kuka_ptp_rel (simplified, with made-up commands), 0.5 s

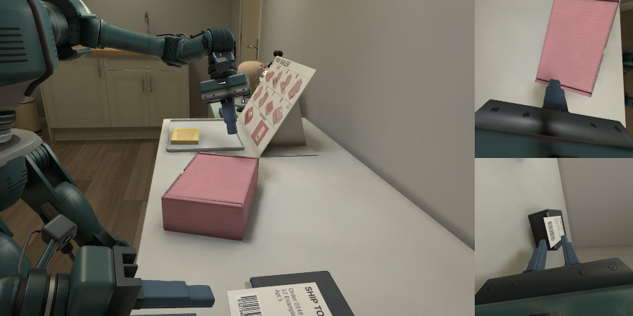R joints 97 66 -136 76 -142 -30 147, 594 -408 908, 78 51 -36, 35 12 93, 29. L joints 74 33 -72 91 76 -75 -37, 547 81 947, 24 -34 -91, -97 -1 -26, 0. Torso joints 383. Base. Camera 667 -641 1179, -13 91 -39, 99 16 3

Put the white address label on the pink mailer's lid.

R: PTP_REL {A1 -19.57, A2 -6.26, A3 15.07, A4 -10.24, A5 15.73, A6 -10.51, A7 -19.23}
L: PTP_REL {A1 -0.02, A2 0.12, A3 0.03, A4 0.15, A5 0.01, A6 0.02, A7 0.03}
L: GRIP(0.7)
